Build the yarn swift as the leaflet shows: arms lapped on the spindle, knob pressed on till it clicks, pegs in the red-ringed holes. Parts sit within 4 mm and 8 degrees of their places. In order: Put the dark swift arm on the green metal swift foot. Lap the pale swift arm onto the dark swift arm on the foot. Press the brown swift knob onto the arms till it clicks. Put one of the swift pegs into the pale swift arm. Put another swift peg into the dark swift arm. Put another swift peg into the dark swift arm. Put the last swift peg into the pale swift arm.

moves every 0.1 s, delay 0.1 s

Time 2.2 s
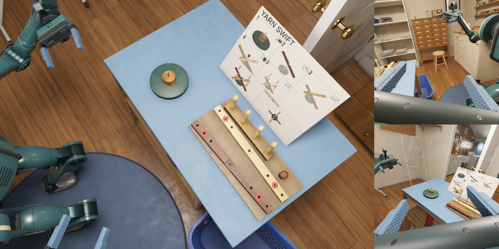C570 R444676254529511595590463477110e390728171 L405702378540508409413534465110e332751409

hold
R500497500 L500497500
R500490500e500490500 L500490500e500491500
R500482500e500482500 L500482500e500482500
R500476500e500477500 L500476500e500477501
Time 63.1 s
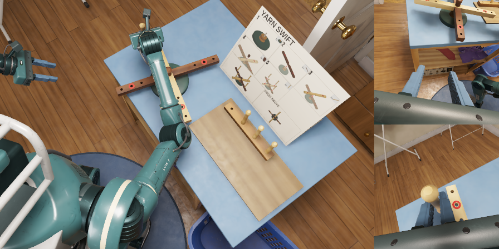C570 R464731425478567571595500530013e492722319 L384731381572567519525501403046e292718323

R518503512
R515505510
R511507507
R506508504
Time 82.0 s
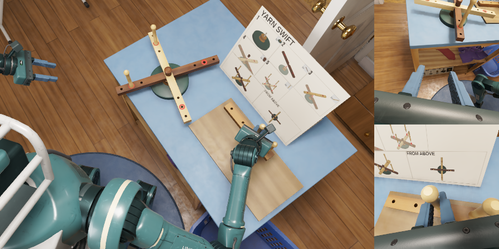C570 R567743334542568560582500443013e527724230 L384731381572567519525501403046e292718323

R500484500
R500491501
R500496501
R500499500
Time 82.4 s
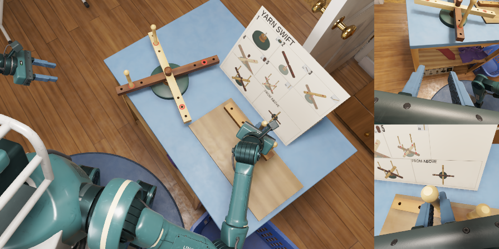C570 R567737334542568560582500443013e528722230 L384731381572567519525501403046e292718323

hold
hold
R496500505499499499500
R491500511499497500500
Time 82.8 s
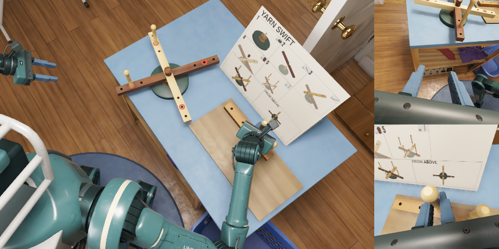C570 R566737335542568560583500444013e528722231 L384731381572567519525501403046e292718323

R484499520500494500500e509488508
R477498529501491500500
R469497537501488500500
R465496541500486500500
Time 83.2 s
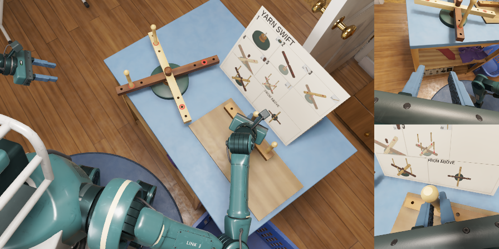C570 R555736348533568565590499456013e533715237 L384731381571567519525501403046e292718323

R465495541500486500500
R466494541500487501500e502512537
R465494542501487501500
R463494544501486500500
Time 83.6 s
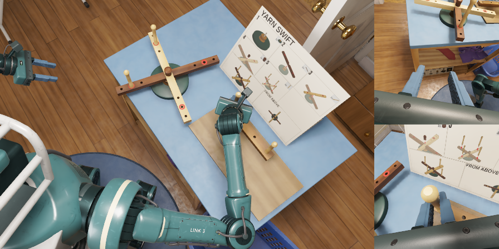C570 R541734365520568570596500473013e535718252 L384731381571567519525501403046e292718323

R463493543501486500500
R463493543500486500500
R463493543500486500500
R463494542501486500500
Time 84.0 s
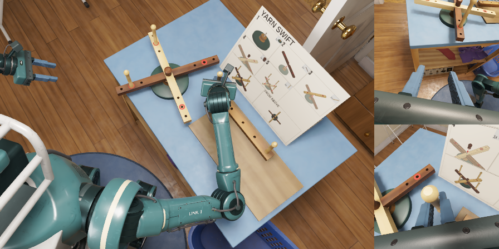C570 R527732381507569572600500491013e530724272 L384731381571567519525501403046e292718323

R464495541501486500500
R465496540500487500500
R470497534500489500500
R476498527501491500500
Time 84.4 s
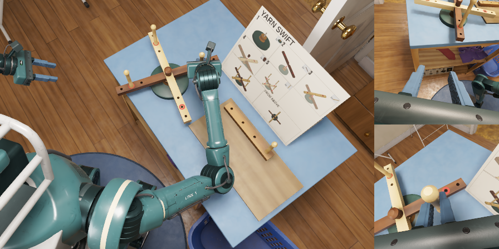C570 R511730398492569572599499511013e523724289 L384731381572567519525501403046e292718323

R485499518501494500500
R491499510500497500500
R496500504
R499500501
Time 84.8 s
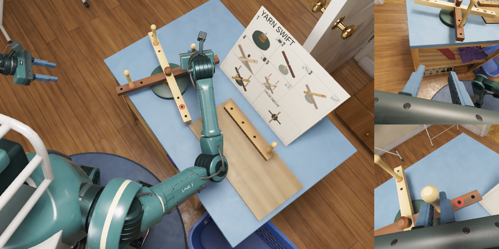C570 R508730402489568572599499516013e520723295 L384731381572567519525501403046e292718323

hold
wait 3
R501500499
hold
hold
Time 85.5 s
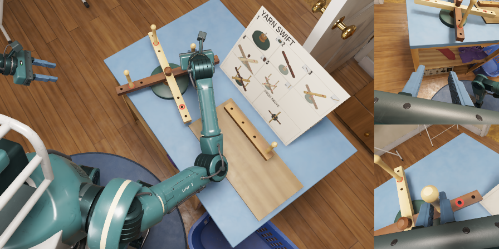C570 R508730402489568572599500515013e520723294 L384731381572567519525501403046e292718323

hold
R503500502
R506501503
R510501505
R515502507
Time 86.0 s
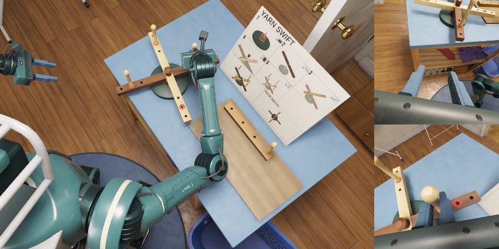C570 R510731403489568572599500515013e520722295 L384731381572567519525501403046e292718323

R518503508
R519503508501499500500
R516504507
R512507506
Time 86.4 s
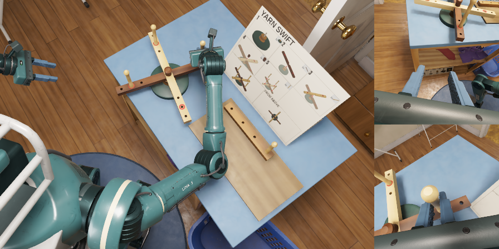C570 R519732407488568572599500516013e520721297 L384731381572567519525501403046e292718323

R507509503
R503509501
R500509500
R500509500
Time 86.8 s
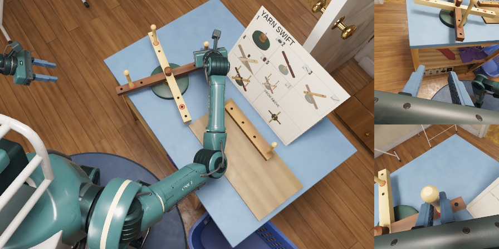C570 R520736408488568573599499516013e519721297 L384731381572567519525501403046e292718323

R500507500
R500504500
hold
hold
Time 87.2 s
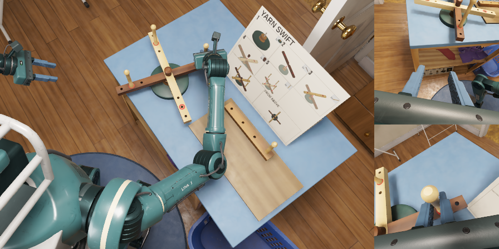C570 R520738408489568573599499516013e519722296 L384731381572567519525501403046e292718323

hold
hold
hold
R499499501
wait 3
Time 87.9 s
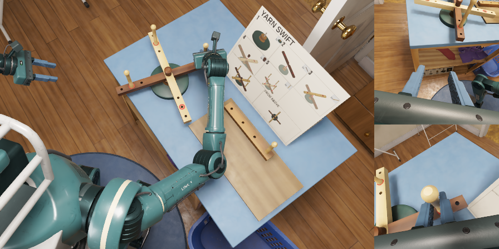C570 R520737408489568573599499516013e519722297 L384731381572567519525501403046e292718323

R500505499
R500508499500500500521
R500507500
hold
